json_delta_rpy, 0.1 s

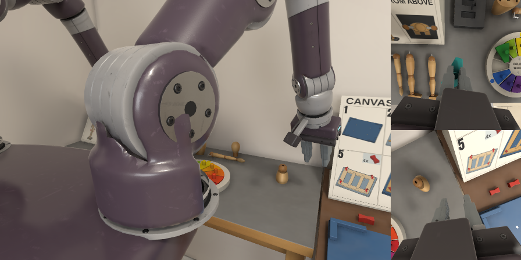R 488 -391 134, 40 -17 -90, -37 -93 1, 31. L 543 192 145, 37 -10 -92, -30 -95 -1, 12. Base. Camera -139 -314 383, 89 36 -29, 37 -93 -2

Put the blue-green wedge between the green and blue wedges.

{"left": {"position": {"x": -0.9, "y": -11.5, "z": -0.9}, "rotation": {"roll": 0.1, "pitch": 0.5, "yaw": -4.3}, "grip": 0.00}}
